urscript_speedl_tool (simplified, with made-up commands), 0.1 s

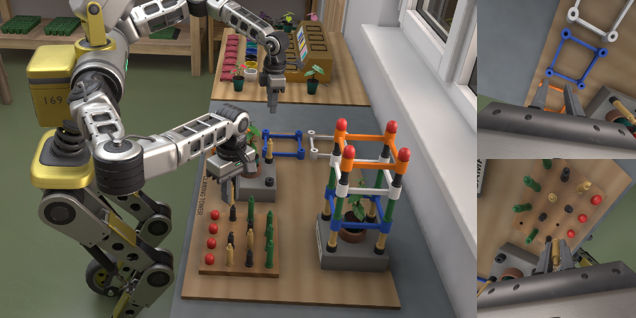R -1 720 912, 0 100 1, -74 1 -68, 14. L 124 713 1361, 0 100 0, 14 0 -99, 30. Base. Camera 854, 1 56 83, 100 -3 0

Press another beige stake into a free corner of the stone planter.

right: speedl(in_tool([-0.166, -0.096, -0.137, 0.00, 0.00, 0.00]), a=5)
right: rq_move(255)
left: speedl(in_tool([0.000, 0.000, 0.000, 0.00, 0.00, 0.00]), a=5)
left: rq_move(185)
set_base([0.000, 0.000, 0.00])
